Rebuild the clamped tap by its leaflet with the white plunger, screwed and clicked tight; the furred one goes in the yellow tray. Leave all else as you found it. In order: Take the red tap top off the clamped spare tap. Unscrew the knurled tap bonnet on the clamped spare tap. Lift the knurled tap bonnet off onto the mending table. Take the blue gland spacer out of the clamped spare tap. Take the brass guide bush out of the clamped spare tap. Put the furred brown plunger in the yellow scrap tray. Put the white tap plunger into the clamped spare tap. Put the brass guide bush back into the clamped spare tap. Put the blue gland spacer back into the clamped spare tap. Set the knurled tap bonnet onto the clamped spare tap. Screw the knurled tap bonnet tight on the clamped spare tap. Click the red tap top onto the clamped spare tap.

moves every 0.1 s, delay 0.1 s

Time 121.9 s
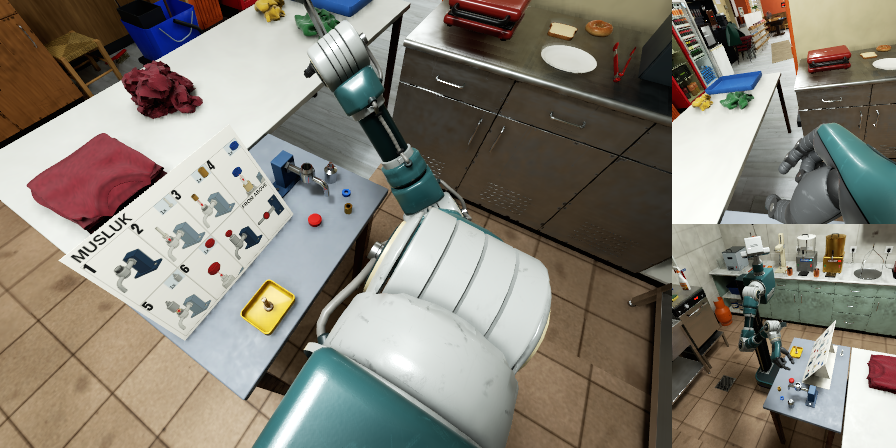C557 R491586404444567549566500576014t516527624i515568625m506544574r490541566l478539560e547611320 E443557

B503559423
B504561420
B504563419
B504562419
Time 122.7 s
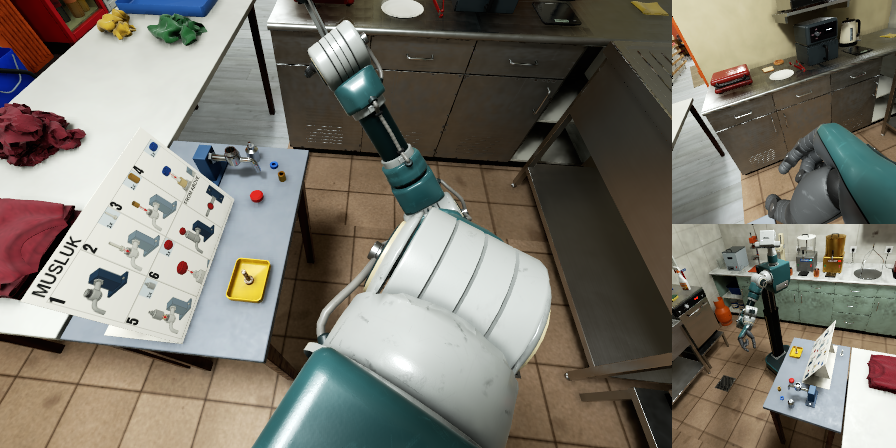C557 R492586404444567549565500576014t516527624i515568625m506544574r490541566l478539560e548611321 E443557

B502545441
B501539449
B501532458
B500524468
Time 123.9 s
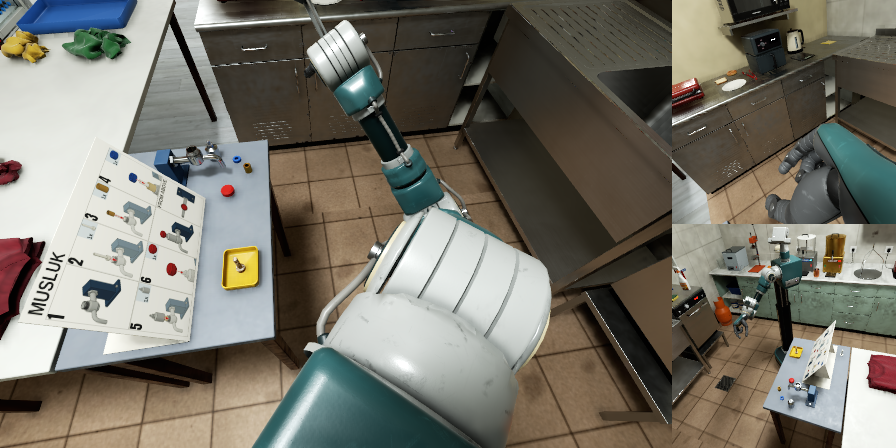C557 R491586403444567549566500576014t516527624i515568625m506544574r490541566l478539560e547611320 E443557

B513539500
B514544500
B515549501
B517553501
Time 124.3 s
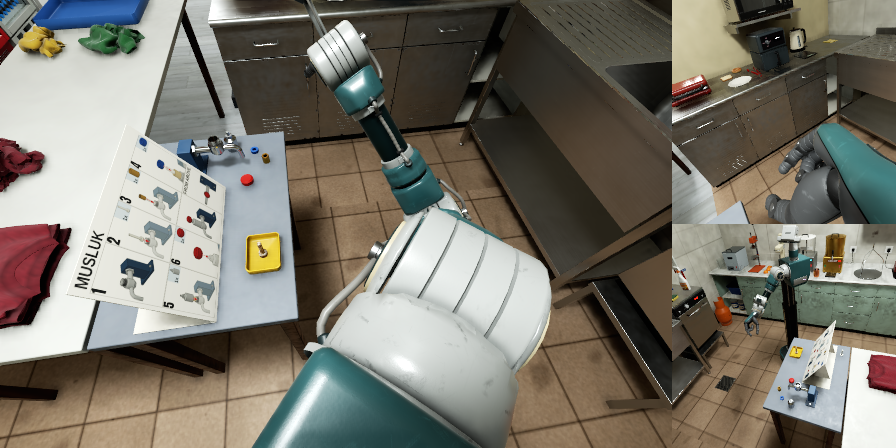C557 R491586404444567549566500576014t516527624i515568625m506544574r490541566l478539560e550611322 E443557

B518557501
B519560500
B521564500
B522567501
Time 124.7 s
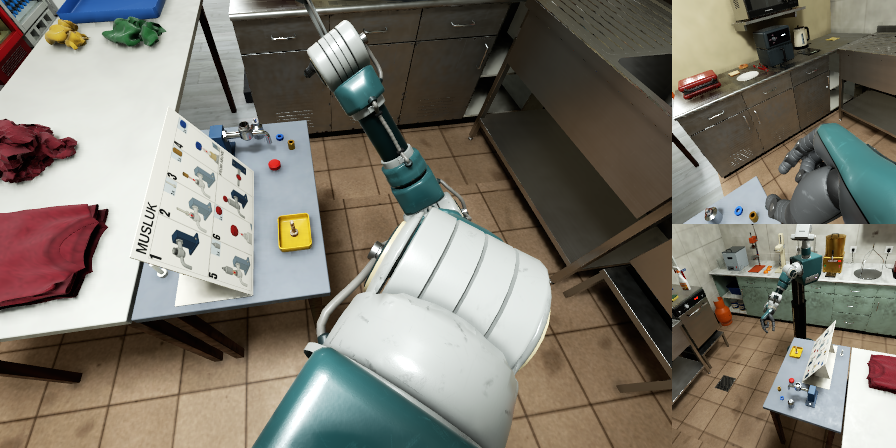C557 R491586404444567549566500576014t516527624i515568625m506544574r490541566l478539560e547611320 E443557

B522569501
B522570501
B522570501
B523571501
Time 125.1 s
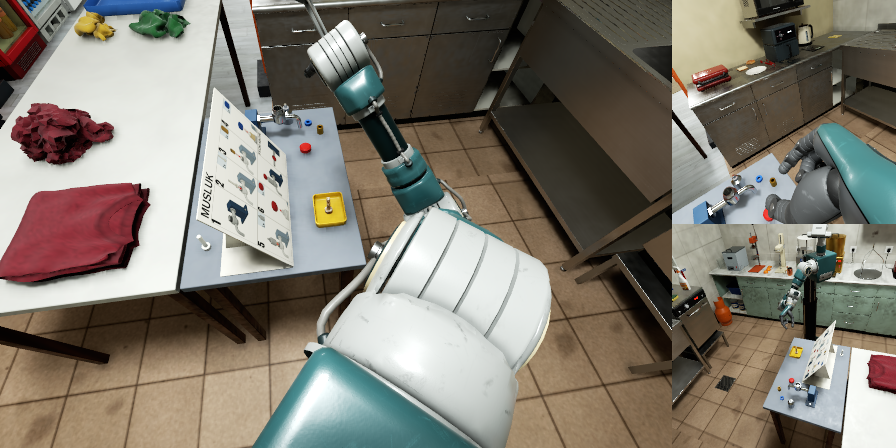C557 R492586404444567549566500576014t516527624i515568625m506544574r490541566l478539560e551611323 E443557

B523570501
B522569500
B521568501
B521566501
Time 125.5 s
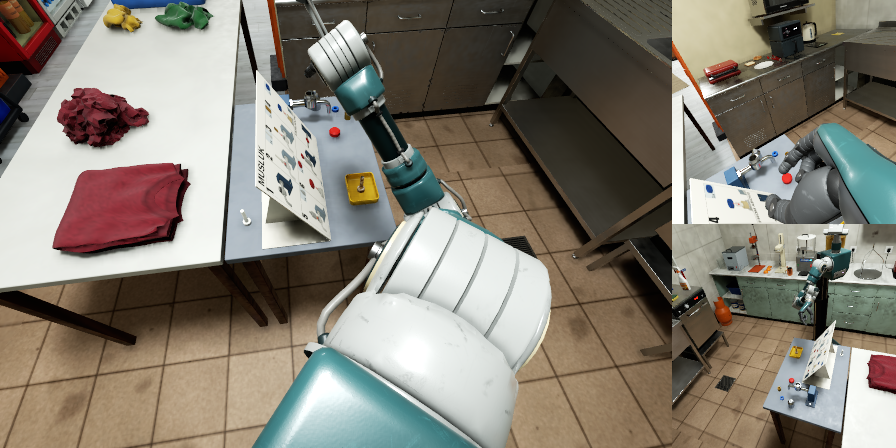C557 R492586404444567549566500575014t516527624i515568625m506544574r490541566l478539560e548611320 E443557

B521563501
B519559500
B518556500
B516551501
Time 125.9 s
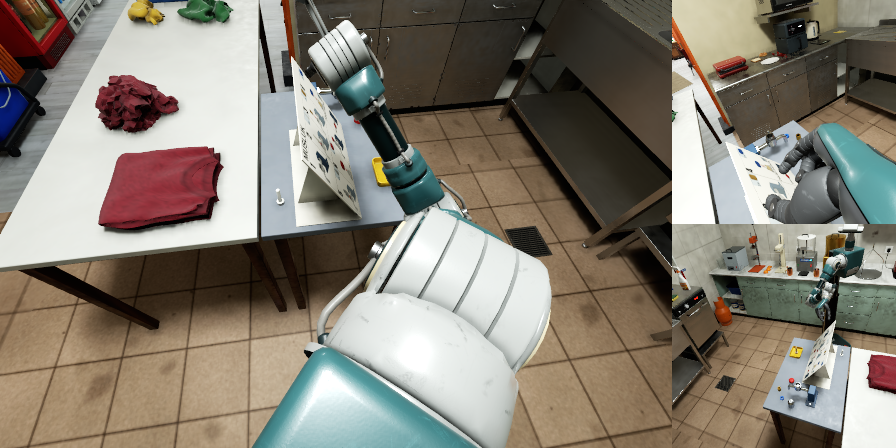C557 R492586404444567549566500575014t516527624i515568625m506544574r490541566l478539560e548611321 E443557

B515546501
B513541501
B512536500
B510530500
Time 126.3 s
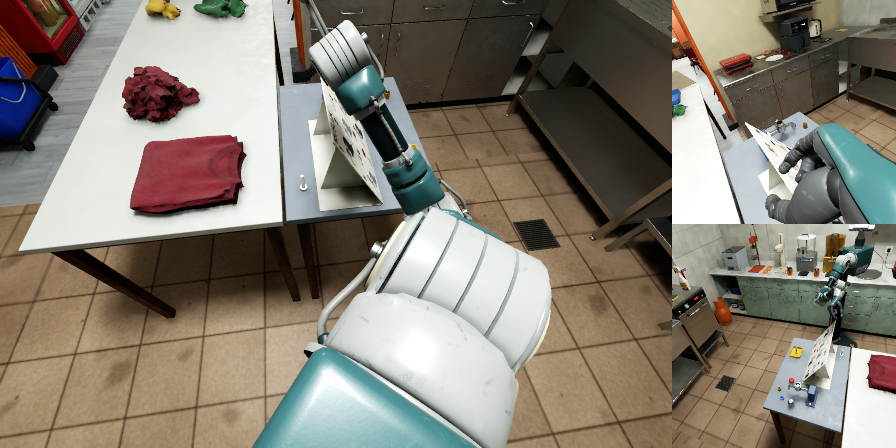C557 R492586404444567549566500575014t516527624i515568625m506544574r490541566l478539560e550611322 E443557

B508524500
B505518500
B503511500
B501505500
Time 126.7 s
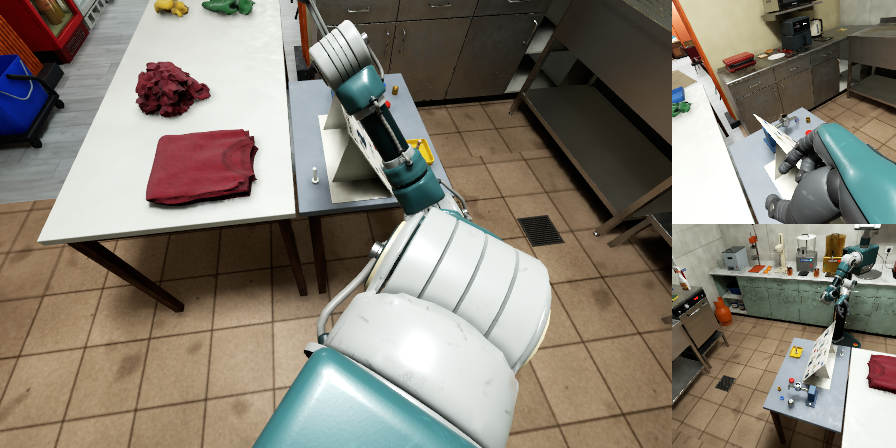C557 R492586404444567549566500575014t516527624i515568625m506544574r490541566l478539560e549611321 E443557

hold
hold
hold
hold
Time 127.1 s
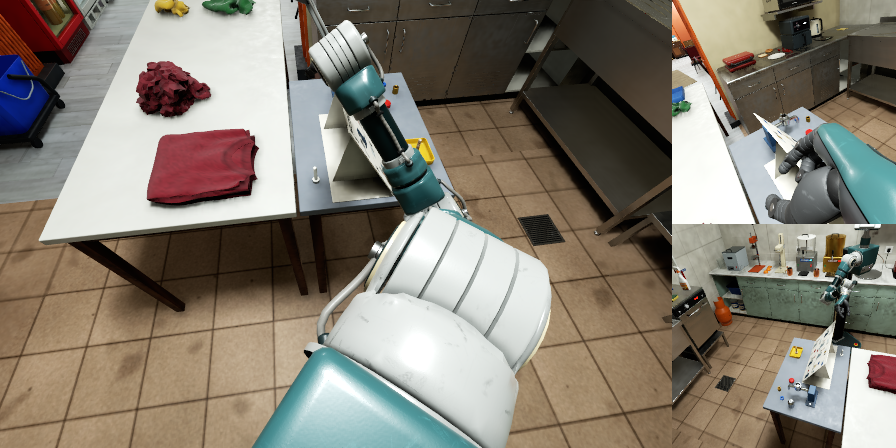C557 R492586404444567549566500575014t516527624i515568625m506544574r490541566l478539560e548611320 E443557

R491508494499504500500t500498500i500501500
R483520491498509499500
R477531489498513498500
R475537487497515498500
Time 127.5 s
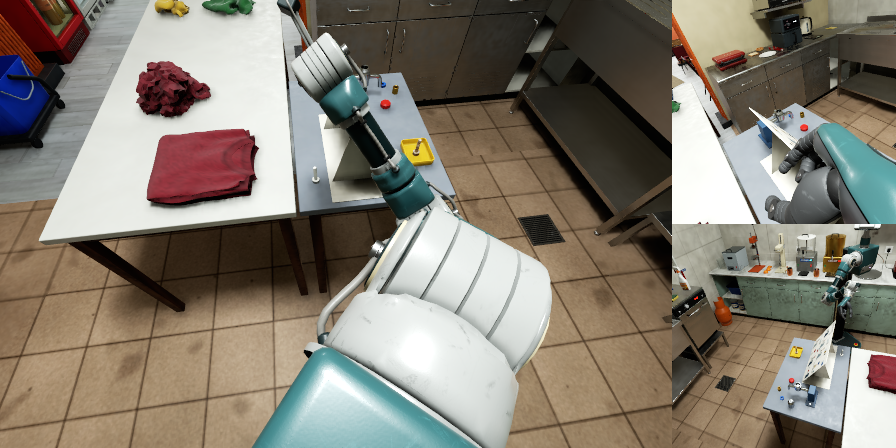C557 R487592402449569552572500570016t515525624i515569625m506544574r490541566l478539560e545612320 E443557

R477544485497517499500e475514490
R481549484497518499500e476514487
R489552485496517498500e479515484
R496554486496516498500e483515481
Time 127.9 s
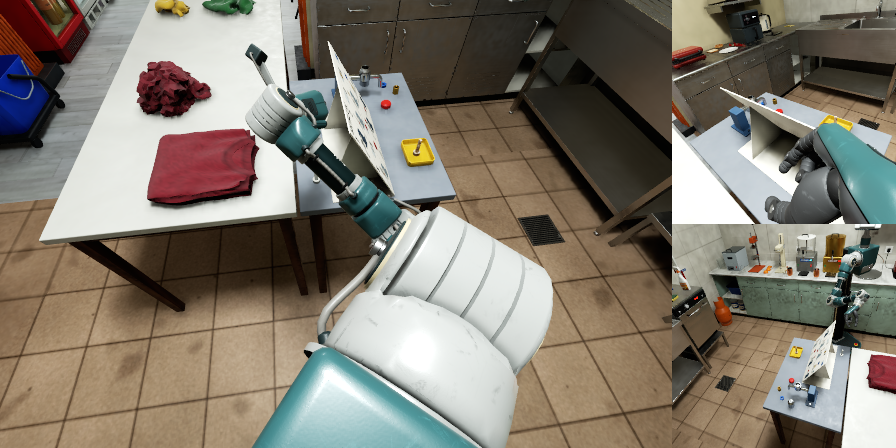C557 R479614396467573560588501547017t515525624i515569625m506544574r490541566l478539560e532620314 E443557

R503554488497515499500e489514480
R507554489497514499500e492512481
R511554491497513499500e494510483
R512553492498512498500e494508484
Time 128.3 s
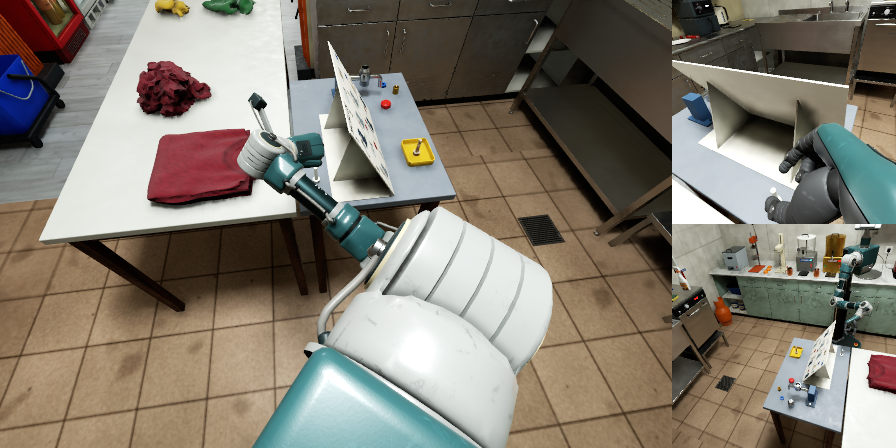C557 R482638392481576562596501527017t515525624i515569625m506544574r490541566l478539560e529625306 E443557

R512548493498511499500e494507487
R511542494498509499500e495505490
R510533495498507499500
R508525495499506499500
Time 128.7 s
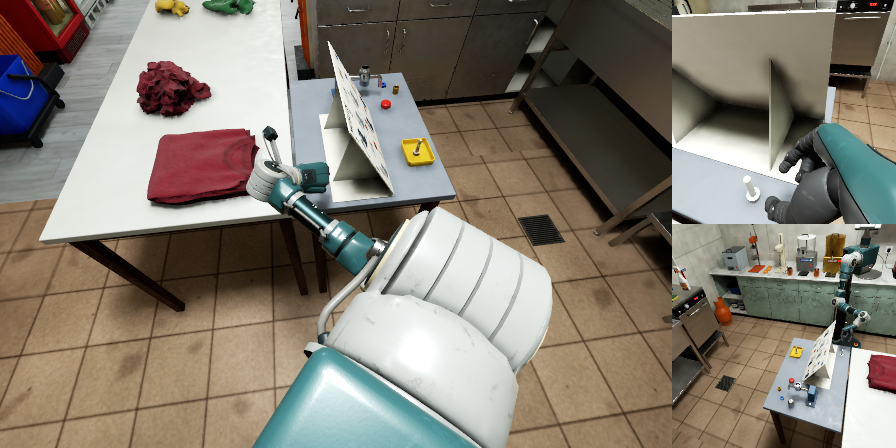C557 R487657390491578561599500514017t515525624i515569625m506544574r490541566l478539560e526628301 E443557

R505513497
hold
hold
hold
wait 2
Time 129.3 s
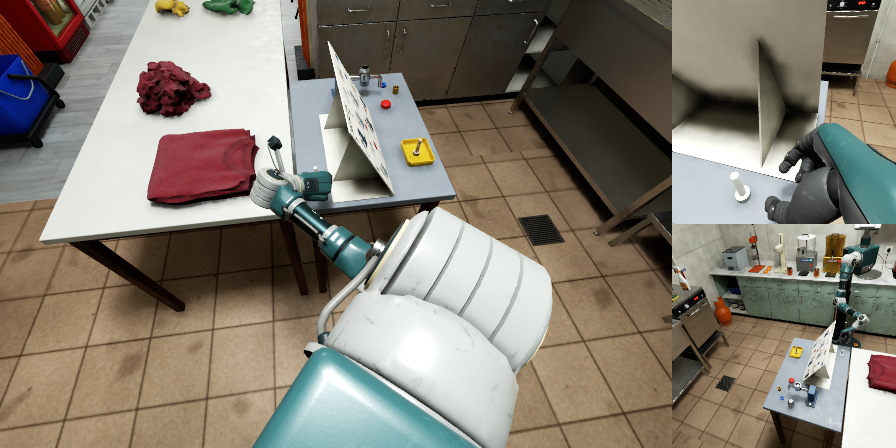C557 R488660390494579562599499511017t515525624i515569625m506544574r490541566l478539560e526628300 E443557

R501499499
hold
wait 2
R499507509
R498515520
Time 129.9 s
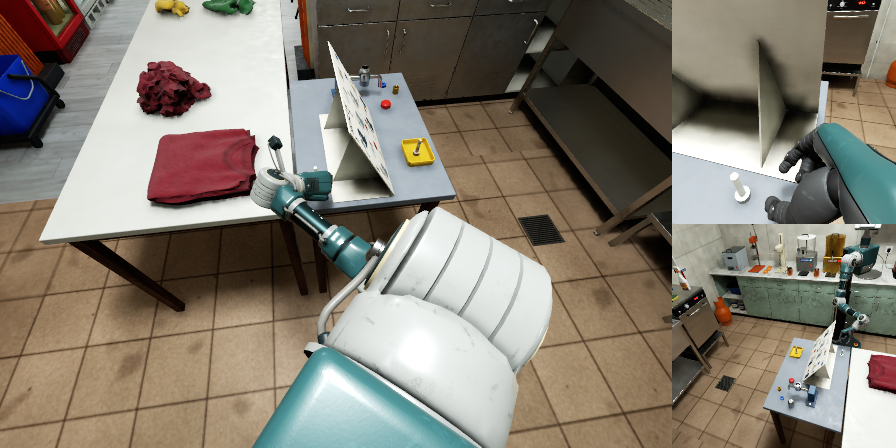C557 R488661390493579562599500511017t515525624i515569625m506544574r490541566l478539560e526628300 E443557

R497518527
R497517527
R498513523
R499508517
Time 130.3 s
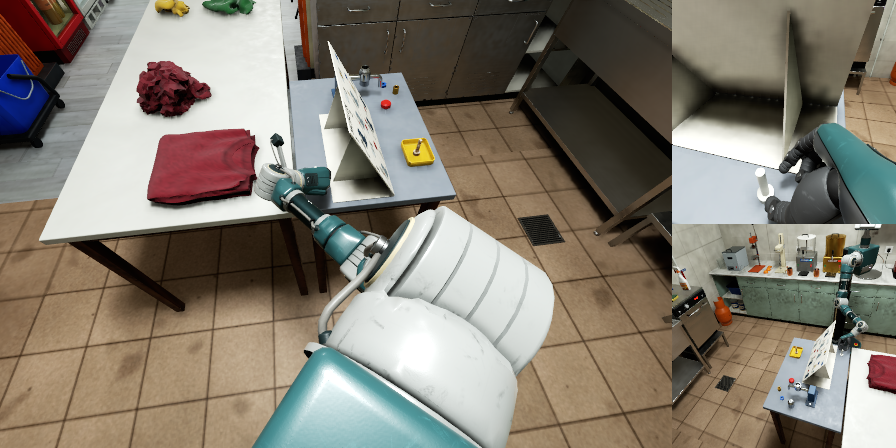C557 R487669401494579561599499511017t515525624i515569625m506544574r490541566l478539560e520625306 E443557

R500503509
R500500502
hold
hold
R499499499t500504500i500496500
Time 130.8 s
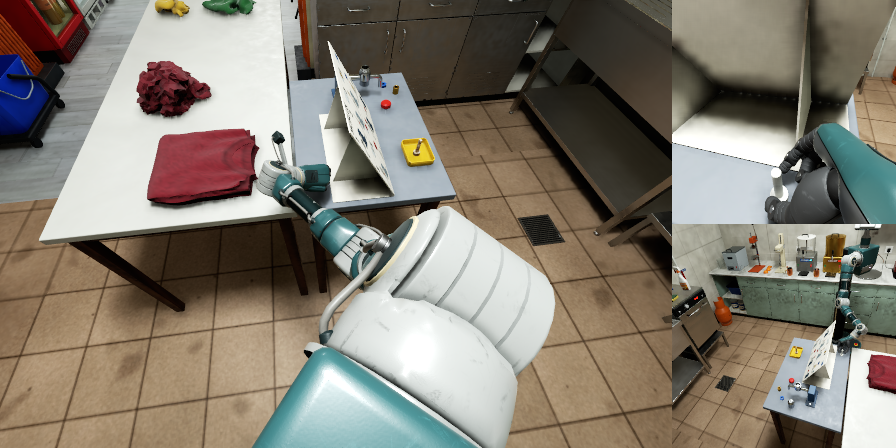C557 R486670405494579562599500511017t515525624i515569625m506544574r490541566l478539560e517623309 E443557

R498499499
Rt500504500i500496500
Rt500503500i500496500
Rt499503500i500496500
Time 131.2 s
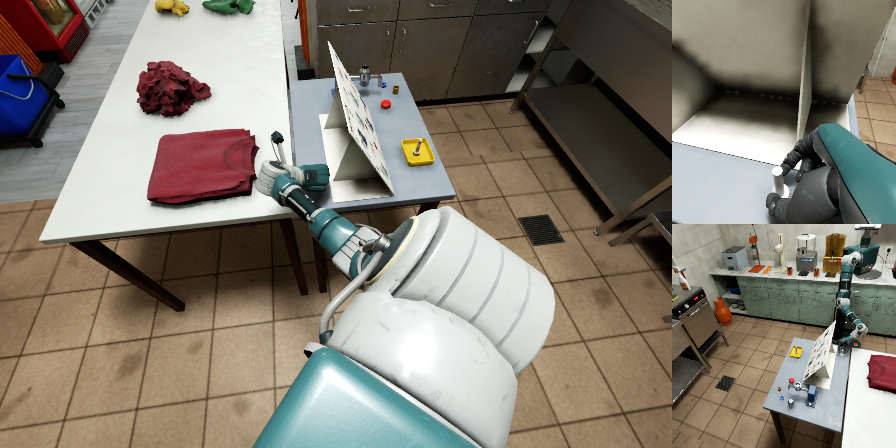C557 R486670405494579562599500511010t516529624i516564625m506544574r490541566l478539560e516623309 E443557

Rt499503500i500496500
Rt499503500i500495500
Rt500503500i500495500
Rt500504500i500495500
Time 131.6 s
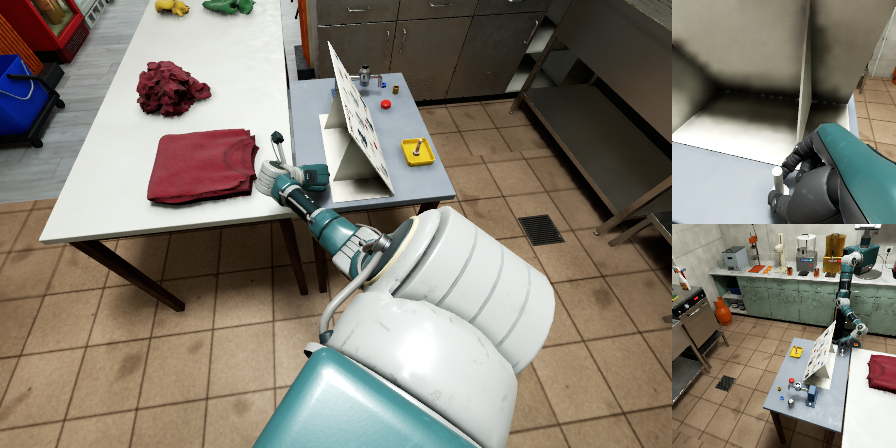C557 R486670405493579562599500511003t515533624i516559626m506544574r490541566l478539560e516623309 E443557

Rt500504500i500495500
Rt500499500i500499500
Rt501504499i501495498m500500499l500501499
Rt501508497i502491496m500500497r500500497l501500497
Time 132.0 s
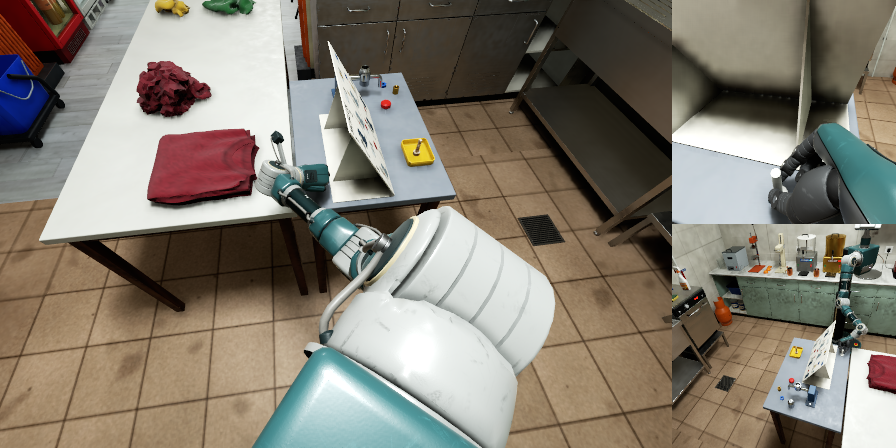C557 R486670405493579562599500511002t515533624i516556626m506544574r490541566l478539560e516623309 E443557

Rt501512496i502489496l501501497
Rm500500497r500500497
Rm500500497r500500497l501501497
Rm500500497
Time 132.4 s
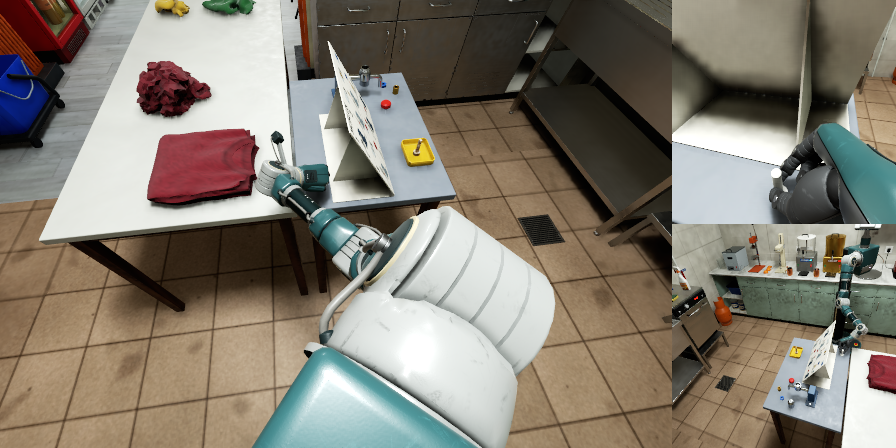C557 R486670405493579562599500511000t515535624i516556625m506544571r490541563l479540557e516623309 E443557

Rt502510497m500500497r500500497l500500498
R501498498m500500497r500500497l500500498
R501490497
R500480496m500500497r500501497l500501498
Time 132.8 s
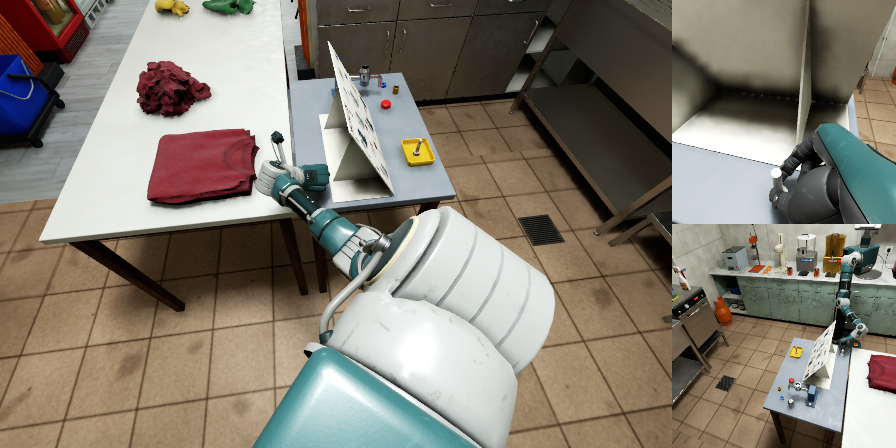C557 R486670405493579561599500511000t515535624i516556625m507544567r490541559l479540554e517623309 E443557

R500470495e508499503
R500463494500499500500m500500497l500501498
R497454493500497500500m500501498r499501499
R494448492500495500500
